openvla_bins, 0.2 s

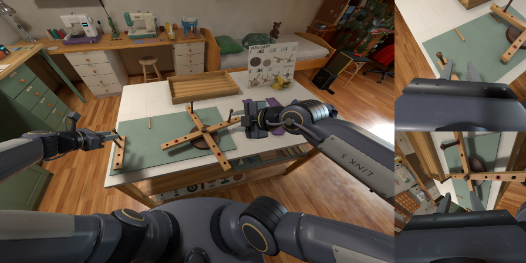R 144 -38 496, -40 -3 92, 9 99 7, 46. L -385 16 590, 29 -11 95, 92 31 -25, 34. Base. Camera 633, 0 -62 -78

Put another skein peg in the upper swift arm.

128 128 128 128 128 128 106 105 145 134 128 121 118 78 128 128 128
